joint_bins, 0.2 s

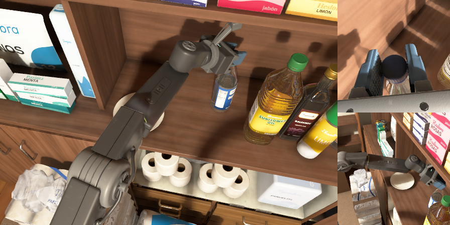R joints 12 60 47 -74 34 -94, 718 -263 234, 63 -68 -39, -73 -68 0, 31. Camera 161 -189 705, 57 11 -82, 20 -98 1

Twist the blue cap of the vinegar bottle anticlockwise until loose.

134 119 146 115 102 133 1
